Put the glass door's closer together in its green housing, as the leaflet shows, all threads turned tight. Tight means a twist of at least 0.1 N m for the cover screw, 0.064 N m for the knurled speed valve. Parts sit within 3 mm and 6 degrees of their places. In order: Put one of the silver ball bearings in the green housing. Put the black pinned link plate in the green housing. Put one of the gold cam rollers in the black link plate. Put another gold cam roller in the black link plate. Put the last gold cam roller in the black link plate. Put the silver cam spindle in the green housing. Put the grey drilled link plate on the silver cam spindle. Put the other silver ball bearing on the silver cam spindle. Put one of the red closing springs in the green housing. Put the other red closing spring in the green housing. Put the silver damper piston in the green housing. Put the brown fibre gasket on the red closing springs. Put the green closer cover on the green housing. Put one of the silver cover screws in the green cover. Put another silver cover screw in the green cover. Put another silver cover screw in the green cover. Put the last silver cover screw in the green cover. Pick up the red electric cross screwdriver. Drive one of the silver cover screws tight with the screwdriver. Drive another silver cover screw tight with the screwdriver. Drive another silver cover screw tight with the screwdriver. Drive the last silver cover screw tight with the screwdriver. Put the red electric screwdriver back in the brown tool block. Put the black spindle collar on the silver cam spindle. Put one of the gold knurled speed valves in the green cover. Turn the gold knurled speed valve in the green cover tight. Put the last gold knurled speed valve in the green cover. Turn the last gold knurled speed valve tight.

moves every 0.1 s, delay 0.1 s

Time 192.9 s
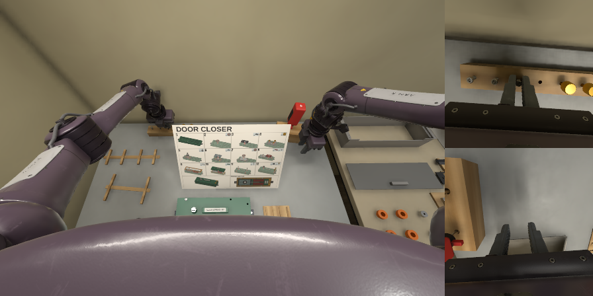C560 R584662343500600500500500400030e610549288 L432677385500598521600500500010e422580302 E500560

L500483497
L499478497
L500475497e491489502
L502468492500503500500
L504462484500507500500
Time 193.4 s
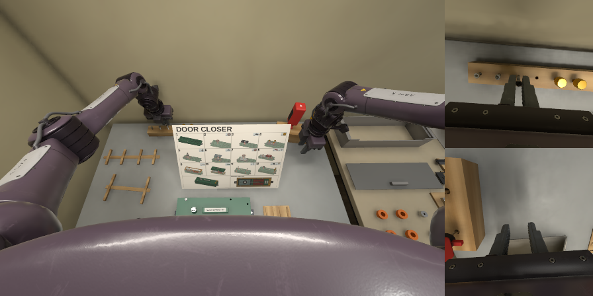C560 R584662343500600500500500400030e610548288 L432669385500598521600500500010e415577301 E500560

L507462475500513500500
L510466467499517500500
L511468464499518500500
L512469464499519499500
L512473464499519499500e480484489
